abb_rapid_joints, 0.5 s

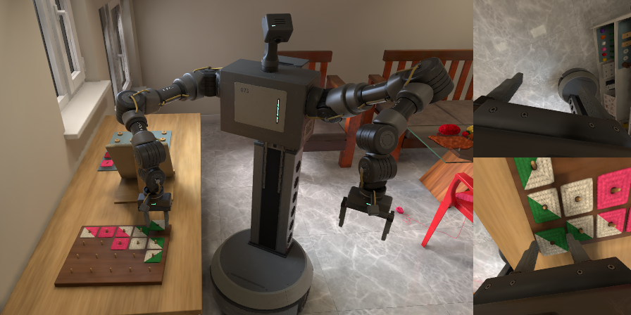R joints 91 21 -110 85 -70 2 124, 564 -189 61, 0 0 -100, 50 -86 0, 55. L joints -34 130 17 111 -56 22 136, 447 481 229, 0 0 -100, 0 -100 0, 110. Torso joints 724. Base. Camera 1340 531 947, -76 -40 -51, -47 88 1
T_ROB_R: MoveAbsJ [90.6,21.1,-109.7,84.7,-70.5,2.1,123.7], vmax, fine, tool0;
T_ROB_R: g_MoveTo 54.8;
T_ROB_L: MoveAbsJ [-34.4,130.2,16.8,110.5,-55.7,21.9,135.5], vmax, fine, tool0;
T_ROB_L: g_MoveTo 110.0;
Set_torso [724.0];
Set_base [0.0,0.0,0.0];

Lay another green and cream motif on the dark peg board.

T_ROB_R: MoveAbsJ [88.7,20.2,-110.2,82.2,-69.5,1.8,122.7], vmax, fine, tool0;
T_ROB_R: g_MoveTo 39.8;
T_ROB_L: MoveAbsJ [-34.4,130.2,16.8,110.6,-55.7,21.9,135.5], vmax, fine, tool0;
Set_base [-0.1,0.0,0.0];
